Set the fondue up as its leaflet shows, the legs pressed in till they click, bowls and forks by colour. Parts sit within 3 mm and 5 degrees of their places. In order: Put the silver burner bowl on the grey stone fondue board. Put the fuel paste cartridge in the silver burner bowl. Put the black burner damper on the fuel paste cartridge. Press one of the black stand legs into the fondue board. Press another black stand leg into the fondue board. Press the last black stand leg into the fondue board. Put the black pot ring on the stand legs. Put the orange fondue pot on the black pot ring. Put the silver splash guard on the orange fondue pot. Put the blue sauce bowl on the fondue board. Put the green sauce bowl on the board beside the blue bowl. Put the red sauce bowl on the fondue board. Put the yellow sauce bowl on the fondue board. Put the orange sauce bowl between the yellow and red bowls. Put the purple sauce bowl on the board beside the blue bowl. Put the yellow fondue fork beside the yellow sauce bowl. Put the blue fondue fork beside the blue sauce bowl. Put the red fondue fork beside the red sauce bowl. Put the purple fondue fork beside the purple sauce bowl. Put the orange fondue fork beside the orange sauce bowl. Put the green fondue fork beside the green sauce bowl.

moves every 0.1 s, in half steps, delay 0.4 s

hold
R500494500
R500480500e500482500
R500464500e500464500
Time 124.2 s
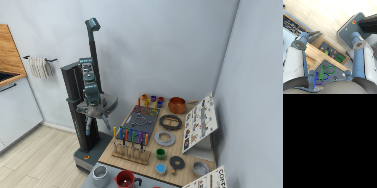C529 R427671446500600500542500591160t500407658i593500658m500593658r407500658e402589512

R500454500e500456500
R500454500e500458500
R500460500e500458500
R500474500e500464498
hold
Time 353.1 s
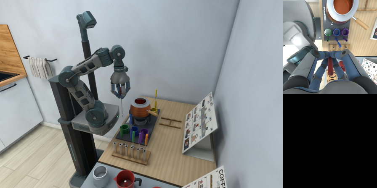C529 R470617456501600499546499411006t500488658i513500658m500513658r488500657e409580433

R519502612
R523502611
R527502610m501481489
R530500607m501481489
R533498603m501481489
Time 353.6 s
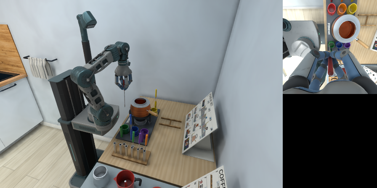C529 R472617485500600499546499411006t500488658i513500658m500513658r488500657e431577435

R537498602m501481489
R542500599m501481489
R543500595m501481489
R539506584i480500488m502481489
R534516569m502481489
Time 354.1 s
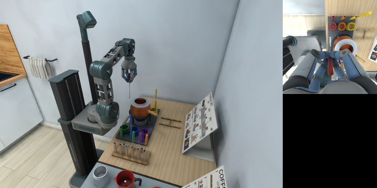C529 R480617514500600500546500411006t500488658i513500658m500513658r488500657e450576456

R531530554m502481489
R527542545m502481489
R521556533m502481489
R518566522m502481489
R512562511m502481489e499512506
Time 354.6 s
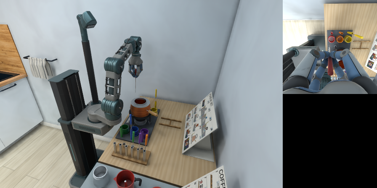C529 R490619536499600500546500411006t500488658i513500658m500513658r488500657e461578476

R505552505m502481489
R502530500m502481489
Rm502481489
Rm502481489
Rm502481489
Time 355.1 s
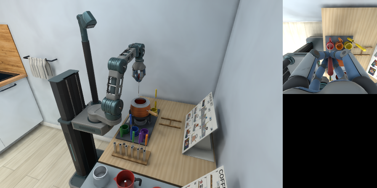C529 R495635543499600500546500411006t500488658i513500658m500513658r488500657e462581480

Rm502481489
R502504500m502481490
R503506503m502481490
R503508503m502481489e506496501
R503508503t501512494m502481489e506496499
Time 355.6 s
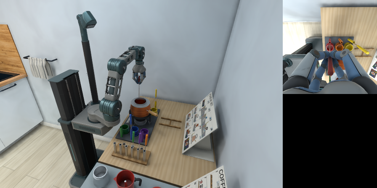C529 R495637543500600500547500412006t500488658i513500658m500513658r488500657e462581480

R502508502m502481489
R500508500t501512494m502481489
R500510500t501512494m502481489
R500510500t501512494m502481489
Rt501512494m502481489
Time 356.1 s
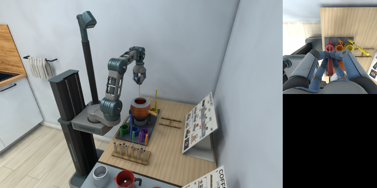C529 R496639544500600500547500411006t500488658i513500658m500513658r488500657e463581480

Rt501512494m502481489
Rt501512494m502481489
Rt501512494m502481489
R500504500t501512494m502481489
R500518498t501512494m502481489
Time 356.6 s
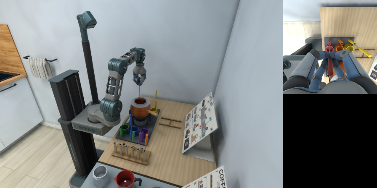C529 R496641544500600500547500411006t500488658i513500658m500513658r488500657e463581480

R500536498t501512494m502481489
R498550498t501512494m502481489
R498558500t501512494m502481489
R498560498t501512494m503481489
R498556498500500498500t501512494m503481489
R500542498t501512494m503481489
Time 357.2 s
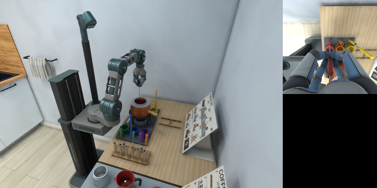C529 R496646544500600500547500412006t500488658i513500658m500513658r488500657e463582480

R500530500t501512494m503481489
R500516500t501512494m503481489
Rt501512494m503481489
Rt501512494m503481489
R500500500t501512494m503481489
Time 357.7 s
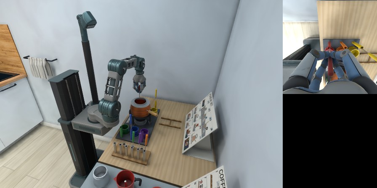C529 R496660543501600500546500411006t500488658i513500658m500513658r488500657e463583480

Rt501509495i485500492m502485492r513500493
Rt500503499i495500498m501495498r504500498
Rt500499500i501500500m500501500r499500500
Rt500497500i503500500m500503500r497500500
R500500500t500495499i505500499m500505499r495500499
Rt500491499i508500499m500509499r491500500
Ri506500499m500506499r494500500
Rt500496500m500503500
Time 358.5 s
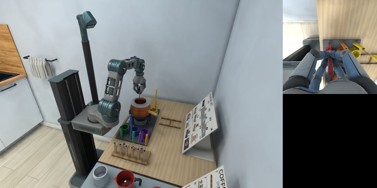C529 R496661543501600500546500411009t500486658i515500658m500514658r486500657e462583480

Ri501500500
Rt500501500
hold
hold
R500476500
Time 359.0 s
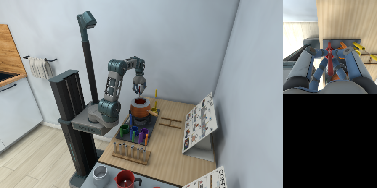C529 R496661543501600500546500411024t500478657i522500657m500521657r479500657e462583480

R500450500
R500428500
R500414500500500502500
R500406498
R501404496
R501412488
R498424479e501484496
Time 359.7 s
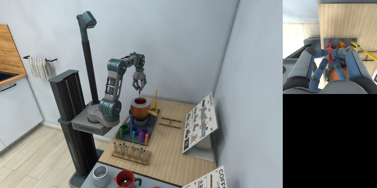C529 R496647543500600501547501412024t500479657i522500657m500521657r479500657e462581479

R499438469e498486489
R502450462e496492483
R501462447e490494471
R501470437
R502480427
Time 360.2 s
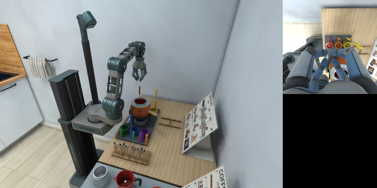C529 R496625539500600501546501411024t500479657i522500657m500521657r479500657e462578477

R503490419
R504494407
R502496398
R503496392
R503496392
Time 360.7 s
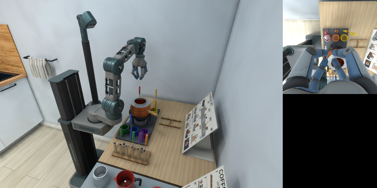C529 R496618521500600501546501411024t500479657i522500657m500521657r479500657e457576465

R502498394
R502498394
R502498394
R503498392
R503500392
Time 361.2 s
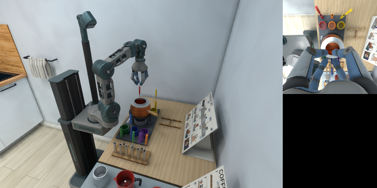C529 R497617493500600501547501411024t500479657i522500657m500521657r479500657e444576450

R504500395
R504500395
R504502395
R505502393
R505502393
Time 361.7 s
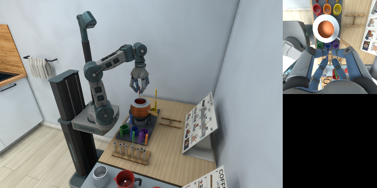C529 R498617464500600501546501411024t500479657i522500657m500521657r479500657e433576444

R505504393
R505506393
R504504395
R505506399e520504472
R505512411
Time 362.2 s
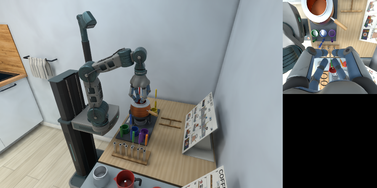C529 R499618435500600501546501411024t500479657i522500657m500521657r479500657e431576443

R504518425
R504530442
R504544454
R501558465
R503564478
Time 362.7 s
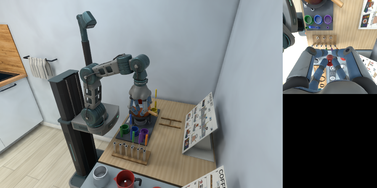C529 R499620410500600501546501411024t500479657i522500657m500521657r479500657e436577436

R502562490
R501550496
R498528500
hold
hold
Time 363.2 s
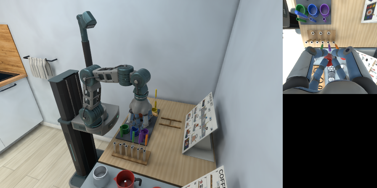C529 R500635402500600500546500411024t500479657i522500657m500521657r479500657e436577434

hold
R500520498
R498540498
R496554499
R496560501502500502500
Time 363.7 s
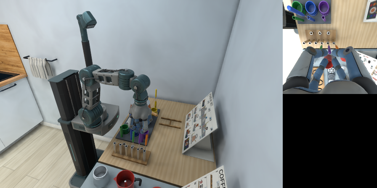C529 R500639401500600500546500411024t500479657i522500657m500521657r479500657e435577434

R498562502503500505500
R498558500503500507500
R498548502503500507500
R497536503501500506500
R500520500
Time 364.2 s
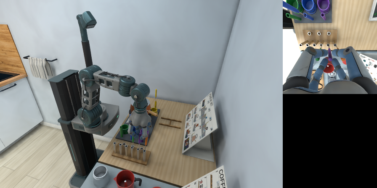C529 R499653401498600501546502411024t500479657i522500657m500521657r479500657e437578433

hold
hold
Rt500504500i496500500m500495500r504500500
hold
Rt500504500i496500500m500495500
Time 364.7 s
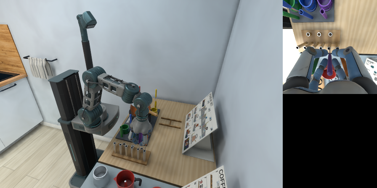C529 R499661401494600502546505411024t500479657i522500657m500521657r479500657e440579431

Rt500504500i496500500m500495500r504500500
Rt500504500i496500500m500495500r504500500
Rt500504500i496500500m500495500r504500500
Rt500501500i495500500m500495500r504500500
Rt500499500i495500500m500500499r504500500
Rt500501500i499500500m500498499r501500500
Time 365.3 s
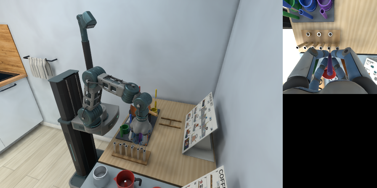C529 R499661401494600502546504411012t500484657i517500657m500515657r483500657e440579431

Rt500507497i493500496m500491495r507500496
Rt500511495i486500492m500484492r513500492
Rt500513493i481500489m500480489r518500489
Ri482500489r517500490
hold
Ri483500490
hold
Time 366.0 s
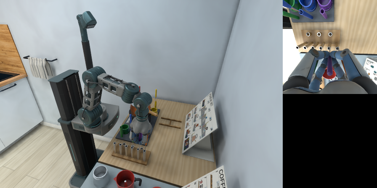C529 R499661401494600502546504411006t500487657i513500657m500512657r488500657e440579431

hold
R498478502500500498500
R493456503499500494500
R491438502498500491500
R493430503498500491500e465494509
R496428501e476498505
R494428501e489498504
R497422503500500500500
R502418509
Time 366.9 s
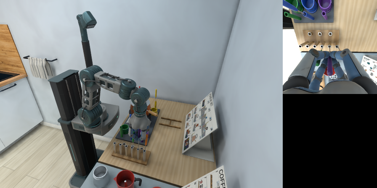C529 R498651402499600501546501411006t500487657i513500657m500512657r488500657e434577434

R504418519
R508422530
R508436547
R510452559
R511468570
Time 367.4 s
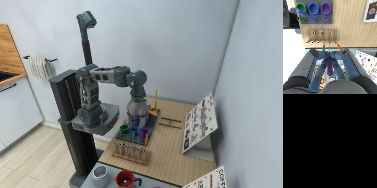C529 R497630403501600500546499411006t500487657i513500657m500512657r488500657e433577435

R513484574m500481489r516500491
R513502574
R511518572
R509534563
R507548553
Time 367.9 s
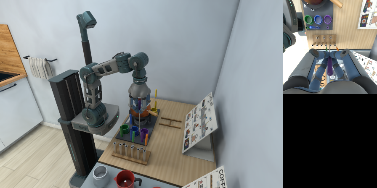C529 R499616418500600500546500411006t500487657i513500657m500512657r488500657e435576440

R505560534
R502566519e487500493
R499562506500500500500
R498548500
R500524502
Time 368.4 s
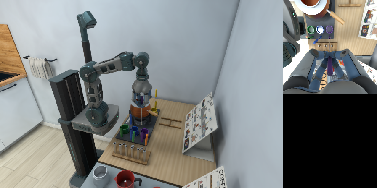C529 R502625435500600500546500411006t500487657i513500657m500512657r488500657e432576443

R500508500
hold
Ri484501490m500480488r515501491
hold
R502502500
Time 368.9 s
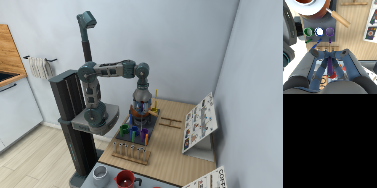C529 R502637437500600500546500411006t500487657i513500657m500512657r488500657e430576441

R502506502
R502510502t500510494i487501493m500483490r512501493
R502510500t500508496i490501495m500485492r510501495
R500508500i490501495r510501495
R500508500i489501495r510501495
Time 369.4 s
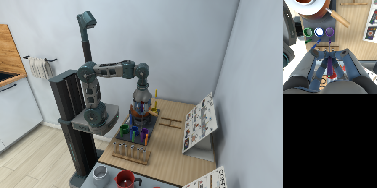C529 R502637437500600500546500411006t500487657i513500657m500512657r488500657e430576441

R500508500i489501495r510501495
R500508500
hold
hold
hold
